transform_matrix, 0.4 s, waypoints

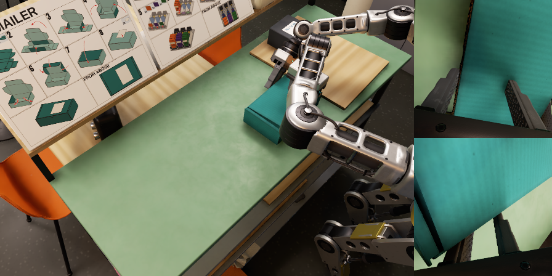R 579 0 40, 2 71 -71, 2 71 71, 26. L 455 28 87, 2 0 -100, 100 -6 2, 62. Base. Camera 183 797 925, 38 -44 -81, -76 -65 0
right matrix: -1.000 0.022 0.019 0.579 0.028 0.708 0.705 0.000 0.002 0.705 -0.709 0.040; gripper: 0.026
left matrix: 0.059 0.998 0.019 0.455 0.998 -0.059 -0.002 0.028 -0.001 0.019 -1.000 0.087; gripper: 0.062
base: 0.000 0.000 0.000

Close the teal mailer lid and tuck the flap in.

right matrix: -1.000 0.022 0.018 0.580 0.028 0.708 0.705 0.000 0.002 0.706 -0.709 0.040
left matrix: 0.058 0.990 -0.132 0.455 0.998 -0.058 0.007 0.028 -0.001 -0.132 -0.991 0.080
